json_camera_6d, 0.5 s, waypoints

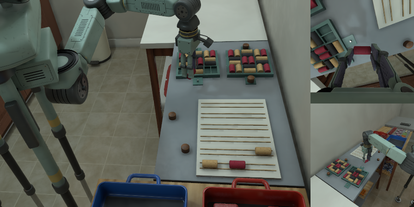R 133 -129 1176, 12 74 66, -45 63 -63, 44. Base. Camera 795, -11 -74 -66
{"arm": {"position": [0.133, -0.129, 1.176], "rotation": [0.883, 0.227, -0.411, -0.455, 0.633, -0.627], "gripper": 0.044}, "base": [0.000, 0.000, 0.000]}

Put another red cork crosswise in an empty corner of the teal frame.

{"arm": {"position": [0.103, -0.182, 1.260], "rotation": [0.985, 0.002, -0.173, -0.129, 0.674, -0.728], "gripper": 0.040}, "base": [0.000, 0.000, 0.000]}
